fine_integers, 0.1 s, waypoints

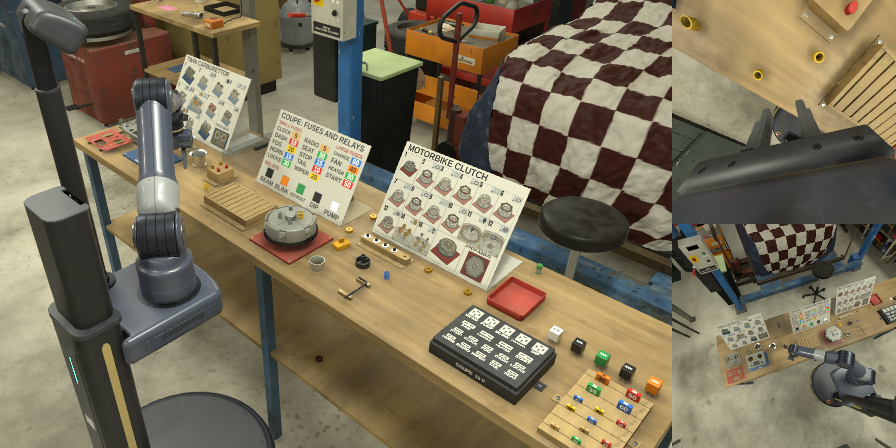R 404 454 122, -1 1 -100, 75 -66 -1, 35. Base. Camera -565 -1216 1099, 60 58 -55, 70 -72 0
40399,45399,12163,-28511,-12960,109,3498,0,0,0

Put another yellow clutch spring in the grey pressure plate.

39298,50959,8988,-27147,-15482,11,3498,-9,-8,0
